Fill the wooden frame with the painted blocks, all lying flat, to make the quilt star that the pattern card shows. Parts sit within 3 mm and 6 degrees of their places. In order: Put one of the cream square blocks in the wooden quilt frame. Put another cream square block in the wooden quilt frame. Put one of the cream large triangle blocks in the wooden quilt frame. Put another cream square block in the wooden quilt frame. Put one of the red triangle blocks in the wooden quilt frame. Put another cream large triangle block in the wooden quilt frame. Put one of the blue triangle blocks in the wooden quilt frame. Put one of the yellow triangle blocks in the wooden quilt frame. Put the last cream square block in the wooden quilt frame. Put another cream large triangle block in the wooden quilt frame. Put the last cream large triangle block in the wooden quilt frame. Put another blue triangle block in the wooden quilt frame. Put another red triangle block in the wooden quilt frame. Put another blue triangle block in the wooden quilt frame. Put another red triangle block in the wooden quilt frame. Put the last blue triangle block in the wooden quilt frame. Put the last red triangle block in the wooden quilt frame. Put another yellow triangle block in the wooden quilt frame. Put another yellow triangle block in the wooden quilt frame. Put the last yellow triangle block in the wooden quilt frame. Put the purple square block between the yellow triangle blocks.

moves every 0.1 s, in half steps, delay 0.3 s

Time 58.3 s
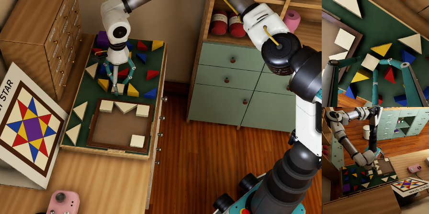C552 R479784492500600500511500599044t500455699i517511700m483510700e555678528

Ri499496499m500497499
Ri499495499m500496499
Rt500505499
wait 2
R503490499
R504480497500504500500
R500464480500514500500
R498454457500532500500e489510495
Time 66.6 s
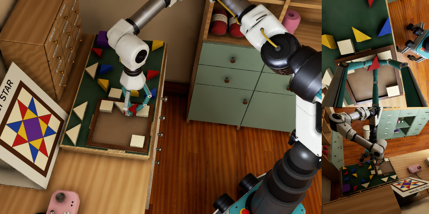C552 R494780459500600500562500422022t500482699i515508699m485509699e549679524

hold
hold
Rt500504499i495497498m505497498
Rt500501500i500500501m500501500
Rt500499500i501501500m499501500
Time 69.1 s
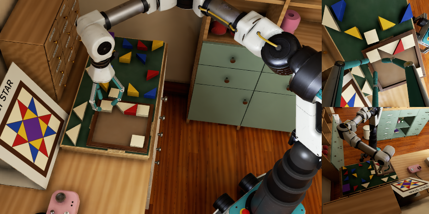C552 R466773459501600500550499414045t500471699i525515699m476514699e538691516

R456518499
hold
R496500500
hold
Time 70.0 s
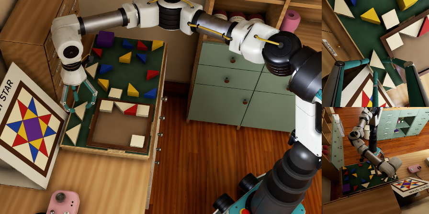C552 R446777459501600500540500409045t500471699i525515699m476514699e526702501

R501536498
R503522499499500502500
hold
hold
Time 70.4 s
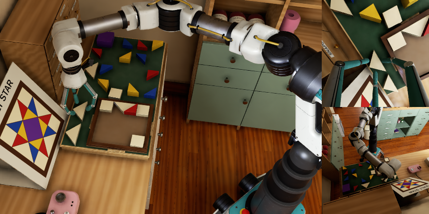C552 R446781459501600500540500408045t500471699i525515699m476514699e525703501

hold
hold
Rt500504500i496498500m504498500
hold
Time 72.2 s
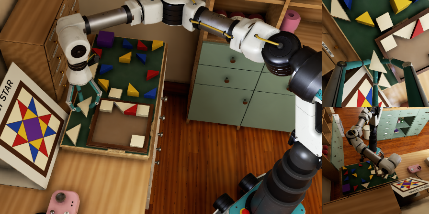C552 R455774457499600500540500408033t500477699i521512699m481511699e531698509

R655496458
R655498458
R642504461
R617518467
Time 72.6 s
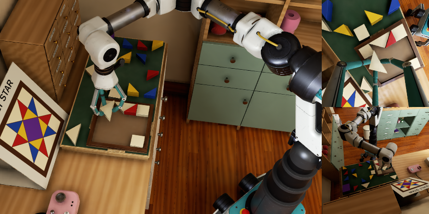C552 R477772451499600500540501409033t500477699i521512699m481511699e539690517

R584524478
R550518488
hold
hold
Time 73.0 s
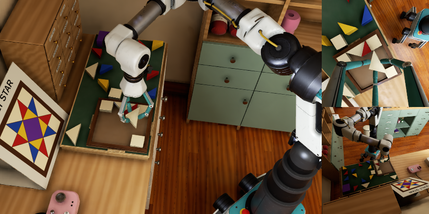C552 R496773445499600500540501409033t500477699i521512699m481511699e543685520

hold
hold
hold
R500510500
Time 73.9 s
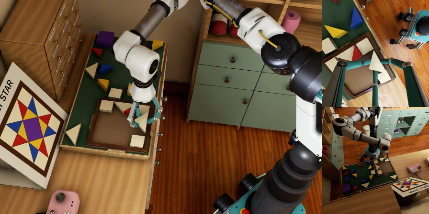C552 R502777444500600500540500408033t500477699i521512699m481511699e544685521

R504508500
hold
hold
hold
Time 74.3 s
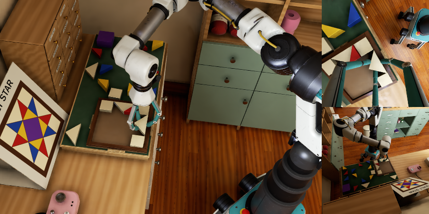C552 R502781444500600500540500408033t500478699i521512700m481511699e543686520

hold
Rt500504499i492496497m508497497
Rt500501499i497499499m503499499
Rt500499500i501500500m499500500
Rt500499500i501501500m499501500
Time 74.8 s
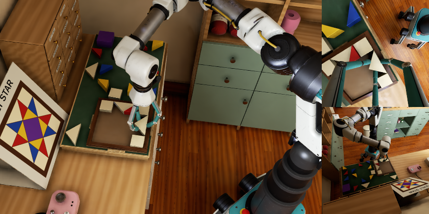C552 R502781444500600500540500408033t500478699i520512699m480511699e543686520

Rt500498500i502501500m499501500
Rt500498500i502501500m498502500
Rt500497500i503502500
Rt500499500i503502501m498501500
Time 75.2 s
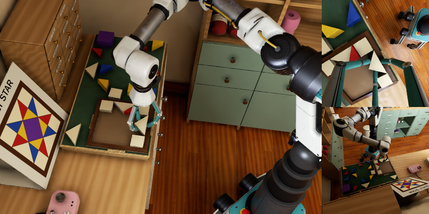C552 R502781444500600500540500408037t500476699i522513699m479512699e543686520

R503496499i503502501
R503486499i503501501
R502472501500498500500i503501501
R492454516500490500500i501500500m499501500
R480442537500478500500t500499501i499500500
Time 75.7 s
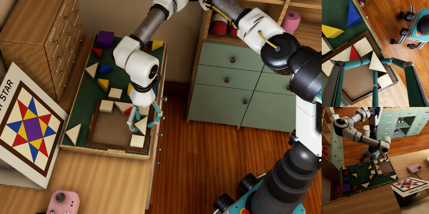C552 R502781444500600500540500408041t500473698i524514699m477513699e543686520

R461452574500458500500t500498501e539468525
R442470610500440500500
R428486634500428500500
R422492647499422502500
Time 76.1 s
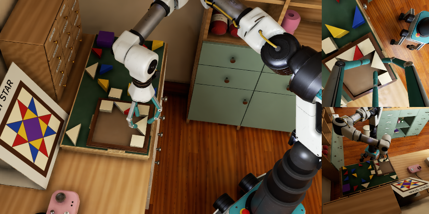C552 R501776446500600500544500410043t500473699i526515700m476514699e545684521

R420494650501418503500
R419496652501416503500
R419496652501416503500
R417498651501416503500e501512503
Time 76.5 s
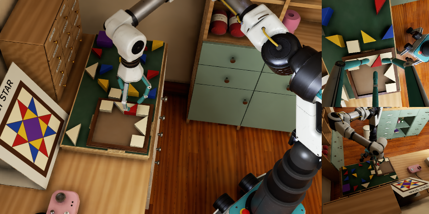C552 R491773464501600500571499430044t500472699i525515700m476514699e552678526

R419496652501416503500
R422498647501418503500
R434510626501428503500
R449522598502444501500
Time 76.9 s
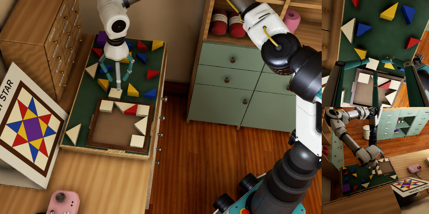C552 R478773488501600499595499468044t500472699i525515700m476514699e555676527

R469520561502464501500
R485512531
hold
hold
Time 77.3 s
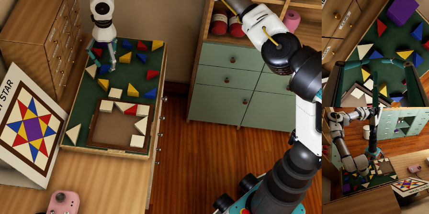C552 R466774509501600499600499507044t500472699i525515700m476514699e552679526

hold
hold
R503508499t500503500i497498499m502499500
R503518499t500505500i495497499m504497500
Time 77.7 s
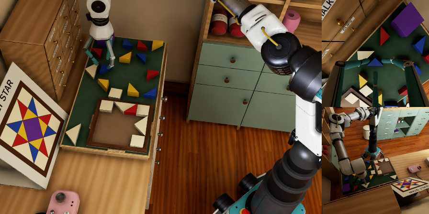C552 R464776513501600500599499515044t500472699i525515700m476514699e551681525

R503526499
R503526499t500503499i496497499m504498499
R503522499t500507498i491494498m509495498
R504514497t500501500i499499500m502499500
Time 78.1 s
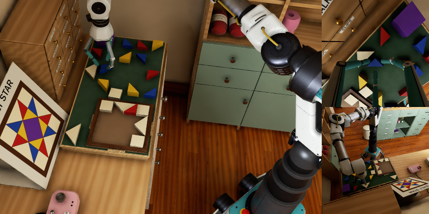C552 R464778513500600500599500515037t500476699i522513699m478513699e550681525

R504508497t500504499i496498499m505497499
R503502499t500496502i505503502m495503502
Rt500497501m496502501
hold
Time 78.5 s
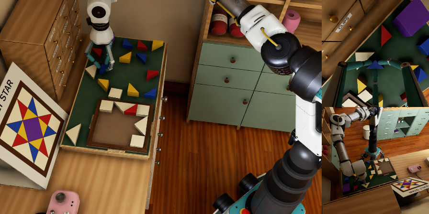C552 R464782513500600500599500515026t500480698i517509698m484510699e549682525

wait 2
Rt500503500i497499500m503499500
Rt500505500i495497500m505497500
Rt500505500
Rt500502499i497498499m503498499
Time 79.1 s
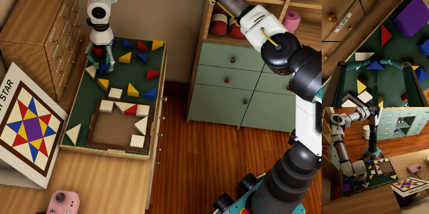C552 R464782513500600500599500515034t500477700i520511700m480512700e549682524

Rt500506498i492496497m508496497
Rt500509497i489494496m511494496
R503494499t500508498m510494497
R503476499
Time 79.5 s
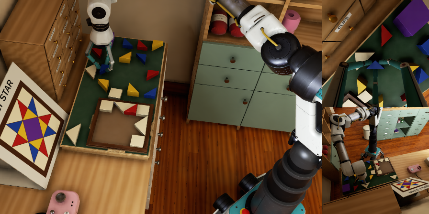C552 R464782513500600500599500515025t500481699i516509700m484509699e549682524

R506454496
R512432484
R523424465
R543442432e524482511
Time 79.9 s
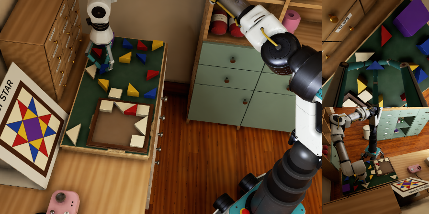C552 R464780513500600500599500515022t500483699i515508699m484509699e550681525

R560464402e524484511
R572484379e520488509
R579492371e513490506
R580494368e505494503
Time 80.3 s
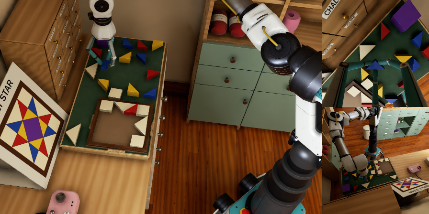C552 R467771506500600500599500515022t500483699i515508699m484509699e553678526

R582496368e498500499
R582496368e489508495
R580498368e482512491
R581498366e475518488
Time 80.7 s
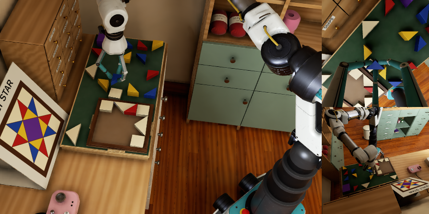C552 R479770487500600501599500515022t500483699i515508699m484509699e556676528

R579502371e469522485
R568512388e467526485
R556522414e468526483
R537520445e476524486
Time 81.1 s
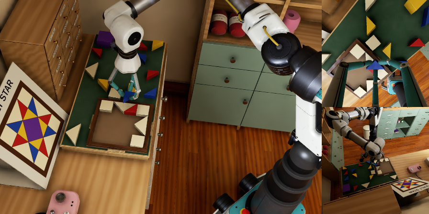C552 R492770463500600500599500515022t500483699i515508699m484509699e553678526

Re489512495
R510504489
hold
hold
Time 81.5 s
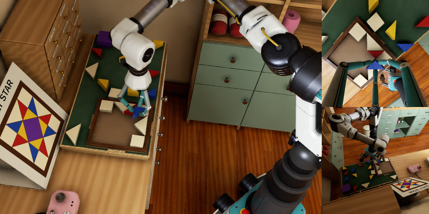C552 R499773453500600500599500515022t500483699i515508699m484509699e549681524

hold
R501502498
R501508498
R501518498
R503526499
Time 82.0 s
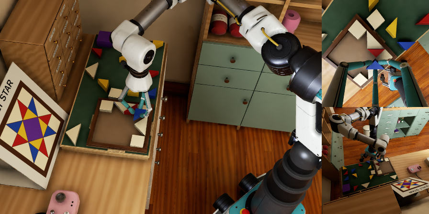C552 R499774452500600500599500515022t500483699i515508699m484509699e549681524

R504528500i490496497m510494496
R506524501
R509516500
R511506501
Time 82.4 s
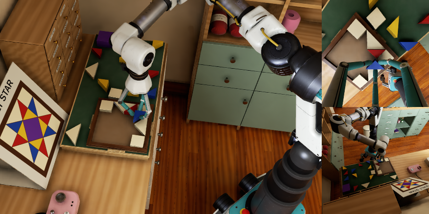C552 R499777452500600500599500515022t500483699i515508699m484509699e548682523

hold
hold
R504498500
hold
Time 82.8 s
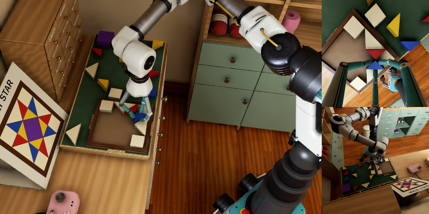C552 R500780452500600500599500515022t500483699i515509699m484509699e548682523

hold
Rt500503499i495498498m505497498
Rt500499500i500500501m500500501
Ri501500500m499500500
Rt500498500i502501500m499501500
Rt500498500m498501499
Rt500498500i502502500
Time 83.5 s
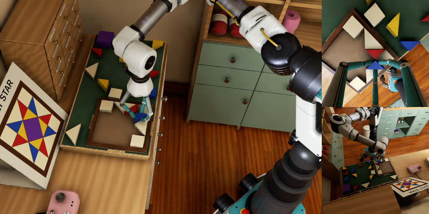C552 R500780452500600500599500515023t500482699i515509699m484509699e548682523

Rt500498500i502502500m498501500
Rt500498500i502501500
R503490499i502501500
R503478499
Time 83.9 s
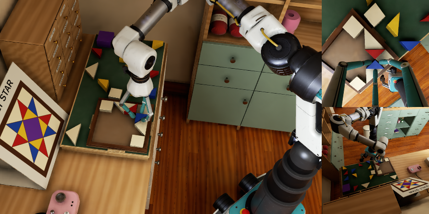C552 R500780452500600500599500515030t500479699i518511699m481511699e548682523

R495466506500498500500
R483456521500492500500
R460460547500482500500t500499500
R433470581500470500500
R410484606499460502500
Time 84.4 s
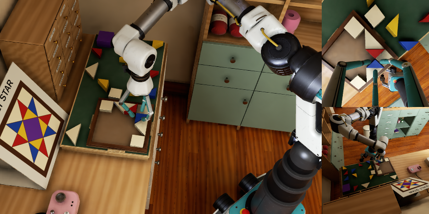C552 R500778452500600500599500515032t500478699i520512699m481511699e548681524

R396492621499454502500
R391494628499450502500
R390496629501450503500m499501500e487516494
R402504619501452503500e480526491
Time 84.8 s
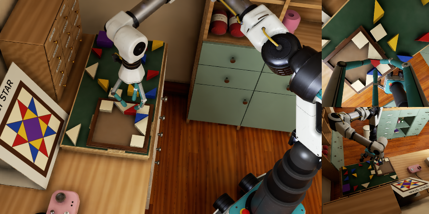C552 R491773462501600500596500528033t500477699i520512699m481511699e551679525

R418518598501460503500
R445522569502472501500
R470516539
R487506518
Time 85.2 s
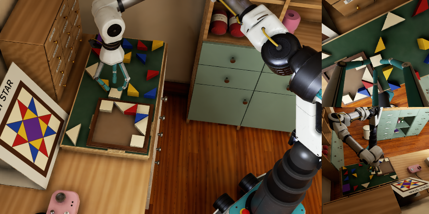C552 R474773482501600499585500552033t500477699i520512699m480512699e550680525

hold
hold
R503498499
hold
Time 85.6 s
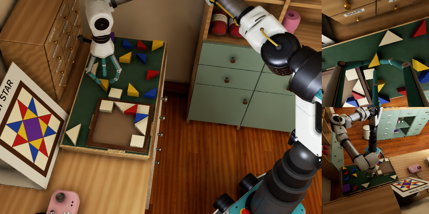C552 R466776491501600500578500562033t500477699i520512699m480512699e548683524

R504502497
R504512497
R502520496499498502500
R503520499
R503516499
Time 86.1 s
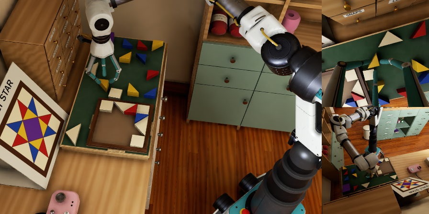C552 R466777491500600500578500562033t500477699i520512699m480512699e548683523

R503508499500500500500
R503502499
hold
hold
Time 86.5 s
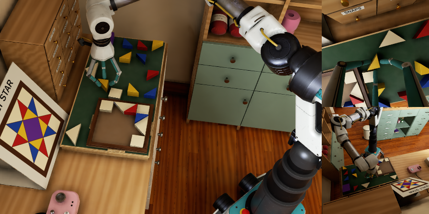C552 R466780491500600500578500563033t500477699i520512699m480512699e547683523

Rt500501500i498498500m502499500
Rt500504500i496497500m503498500
Rm503498500
Rt500503500i497498500m503498500
Rt500499500m501499500
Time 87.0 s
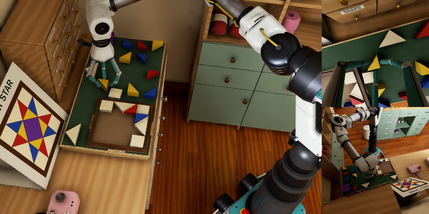C552 R466780491500600500578500563032t500477699i519511699m481511699e547683523

Rt500504499i493496498m506497498
R503494499t500508498i489494496m510494497
R503476499t500508498
R504454495
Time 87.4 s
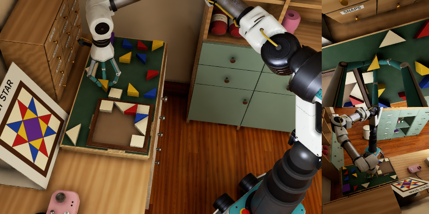C552 R466780491500600500578500563026t500480699i516509699m483510699e547683523

R514440484
R527438466
R549448434t500507498
R569460406
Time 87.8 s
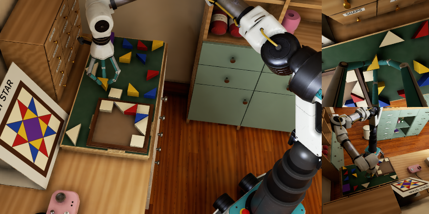C552 R467775490500600500578500563022t500481699i514508699m485509699e548682524

R585474385
R592486375e498502499
R595494374e491512496
R592498375
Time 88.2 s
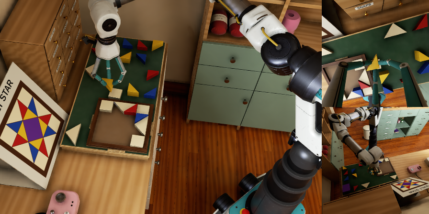C552 R473769480500600500578500563022t500481699i514508699m485509699e550680525

R579510394
R564522415i492494497
R543522447
hold
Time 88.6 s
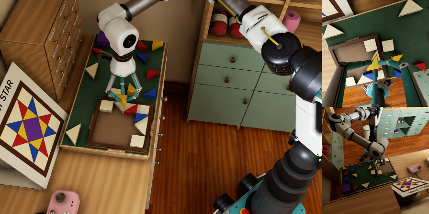C552 R489769459499600500578500563022t500481699i514508699m485509699e549681524

hold
hold
hold
hold
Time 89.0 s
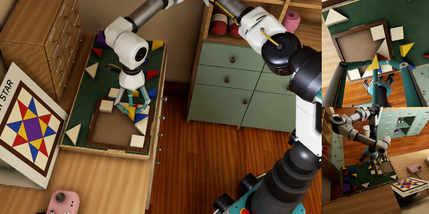C552 R494772453500600500578500563022t500481699i514508699m485509699e547683523

R502502501500498500500
R502508501500496500500
R502518501
R502526501
R504526502
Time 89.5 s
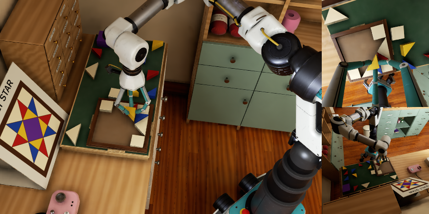C552 R494772452500600500578500563022t500481699i514508699m485509699e547683523

R504524502
hold
R506508501
R506502501
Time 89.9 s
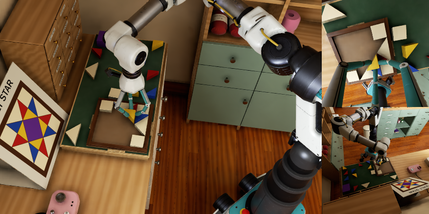C552 R494776453500600500577500564022t500481699i514508699m485509699e546683522

hold
hold
hold
Rt500505499i494496498m506496498
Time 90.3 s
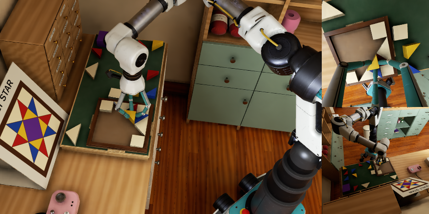C552 R494778453500600500577500564022t500481699i514508699m485509699e546684522

Rt500502499i498499499m502498499
Rt500499500i501500500m499500500
Rt500499500i501501500m499501500
Rt500498500i502501500m498501500
Rt500498500i502501500m498501500
hold
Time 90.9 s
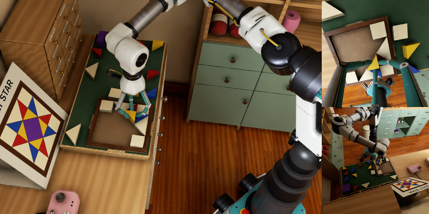C552 R494778453500600500577500564024t500480699i515509699m484509699e546683522

Rt500501500
R503496499t500501500
R503486499
R502474501500498500500i502501500m499501500
R497460505500486500500t500499500
